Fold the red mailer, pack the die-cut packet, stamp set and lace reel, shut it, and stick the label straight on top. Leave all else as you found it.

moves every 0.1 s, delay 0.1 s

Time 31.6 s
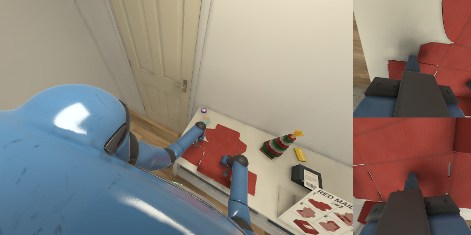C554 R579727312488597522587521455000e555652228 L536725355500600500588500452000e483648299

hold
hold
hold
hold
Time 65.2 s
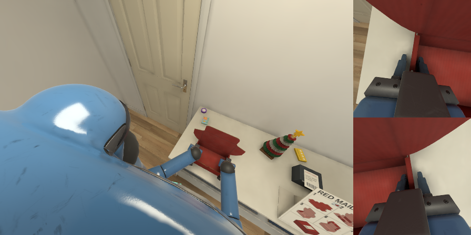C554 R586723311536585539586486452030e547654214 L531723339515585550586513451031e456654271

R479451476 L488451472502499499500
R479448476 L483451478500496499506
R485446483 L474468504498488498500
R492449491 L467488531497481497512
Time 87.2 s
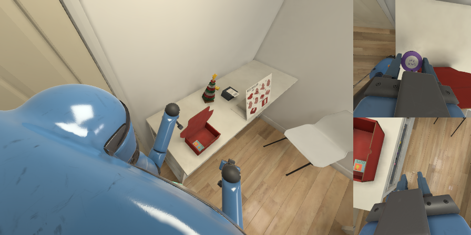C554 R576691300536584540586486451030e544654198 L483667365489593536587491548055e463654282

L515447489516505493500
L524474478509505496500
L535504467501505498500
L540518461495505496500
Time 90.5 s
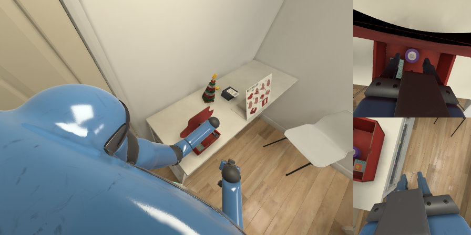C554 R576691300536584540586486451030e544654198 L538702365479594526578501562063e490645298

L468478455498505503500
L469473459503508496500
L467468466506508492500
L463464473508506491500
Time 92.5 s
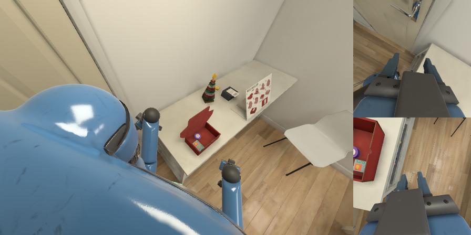C554 R576691300536584540586486452030e544654198 L434654352450580533551497586068e459654269

L441488498508485490500
L442486495509488492500
L443482491508491496500
L444480488506493499500
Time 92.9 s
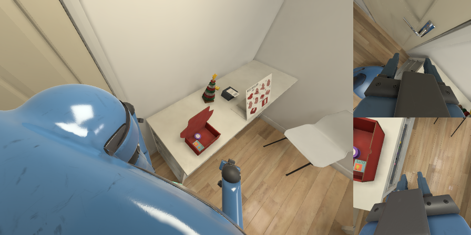C554 R576691299536584540586486452030e544654197 L409649352456584532530480593068e457654279

L443484485502497502500
L442490483497500503500
L442495481492502504500
L442498479489504506500
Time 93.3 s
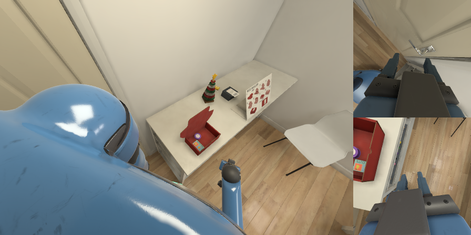C554 R576691300536584540586486452030e544654198 L384642346454583532525477594068e447652286

L443495477487507508500
L447492478487508508500
L468494486492505505500
L489497495
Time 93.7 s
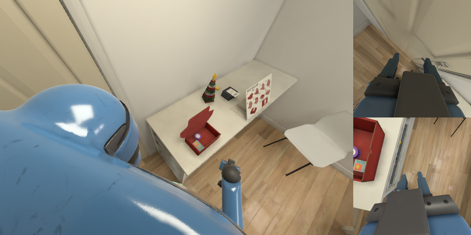C554 R576691299536584540586486452030e544654198 L359640336448583522535497594068e435649291

hold
hold
L501500500
hold
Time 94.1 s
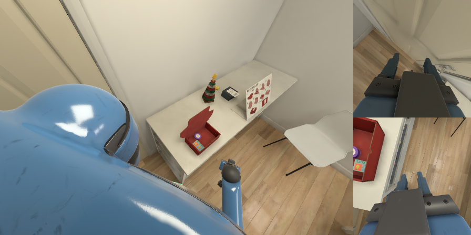C554 R576691300536584540586486451030e544654198 L357640335447582521536500593068e433649291

B500497498
B497490490
B494481480
B490471470
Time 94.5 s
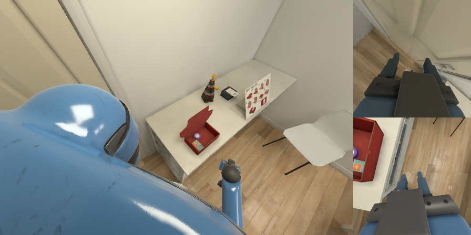C554 R576690299536584540586486452030e546653194 L357641335447582521536500593068e437649289

L505496495500500501500 B488463463
B486458457
B485455454
B484454452
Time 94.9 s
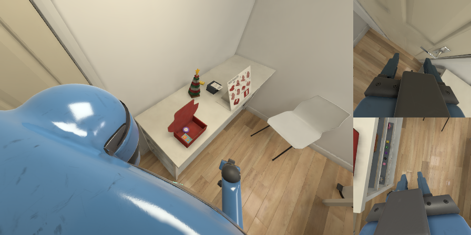C554 R576691299536584540586486451030e544654197 L357640335447582520536500593068e434649291

B484456454
B486461458
B488467464
B491473471
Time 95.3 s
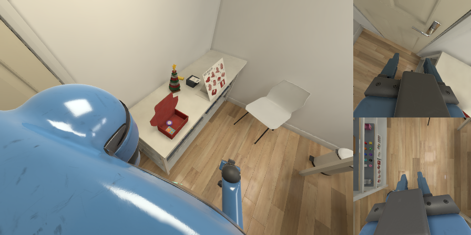C554 R575691300536584540586487451030e543654198 L356639335446582521536500593068e433649292

L498501502 B495482481
B498492492
B500499498
B502501500
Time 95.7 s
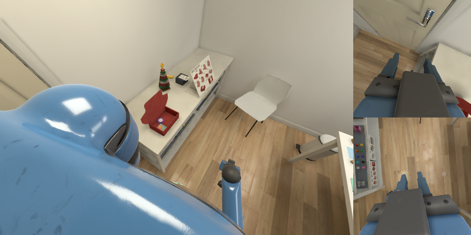C553 R575691300536584541586487451030e543654199 L356639336446582521536500593068e433649293

B505501500
B506500500
B507500500
B509500500
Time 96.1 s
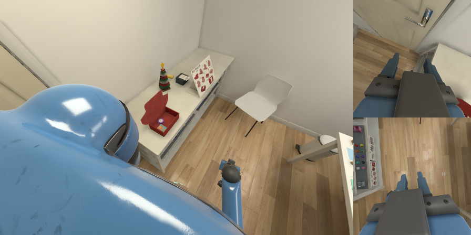C554 R576690299536584540586486452030e546654197 L357640335447582521536500593068e435649290

B511500500
B513500500
B514501500
B516501500
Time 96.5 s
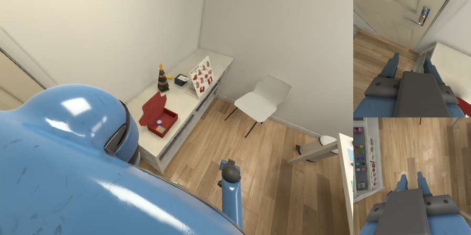C554 R576691300536584540586486451030e544654198 L357639335447582521536500593068e434649292

B517501500
B519501500
B521501500
B522501500
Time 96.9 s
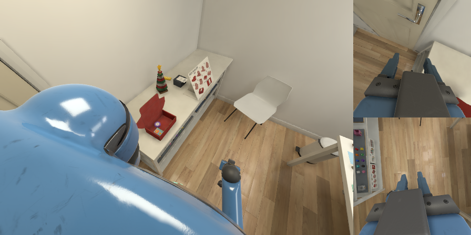C554 R576691300536584540586486451030e545654198 L357640335447582521536500593068e434649291

B523502500
B525502500
B527502500
B528502500
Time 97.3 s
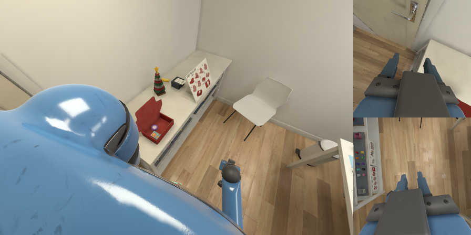C554 R576691300536584540586486451030e544654198 L357640335447582521536500593068e434649291

B530502499
B531501499
B532501500
B533502500
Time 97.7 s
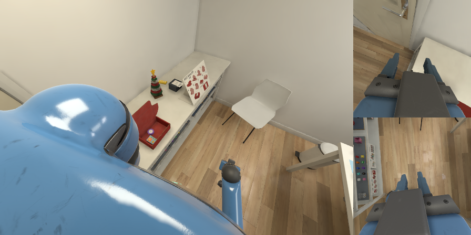C554 R576691300536584540586486451030e544654198 L357640335447582521536500593068e434649291

B535503500
B536502500
B537502500
B538502500
